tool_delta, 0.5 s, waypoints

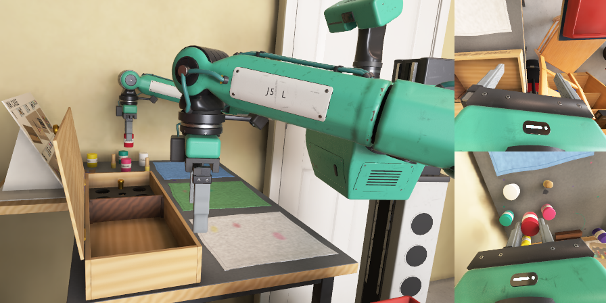R -356 230 1307, 0 100 0, 36 0 -93, 35. L -34 200 527, 0 100 0, 14 0 -99, 110. Base. Camera 351, 1 20 98, 100 -6 0

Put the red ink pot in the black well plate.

R464690492500500500495 L500501500 B500500500
